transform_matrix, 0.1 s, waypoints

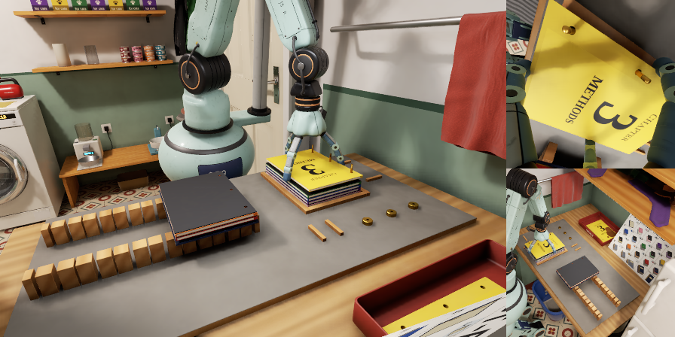R 280 160 55, -2 0 -100, 100 1 -2, 142, tips 0 -86 143, 80 45 140, -81 45 140. Base. Camera 884 -243 363, -84 36 -40, 41 91 -4
matrix: -0.006 1.000 -0.018 0.280 1.000 0.006 0.004 0.160 0.005 -0.018 -1.000 0.055; gripper: 0.142; thumb: 0.000 -0.086 0.143; index: 0.080 0.045 0.140; middle: -0.081 0.045 0.140
base: 0.000 0.000 0.000

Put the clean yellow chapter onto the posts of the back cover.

matrix: -0.010 1.000 -0.022 0.280 1.000 0.010 0.000 0.160 0.000 -0.022 -1.000 0.050; thumb: 0.001 -0.080 0.146; index: 0.053 0.037 0.149; middle: -0.054 0.039 0.149
base: -0.001 0.000 0.000
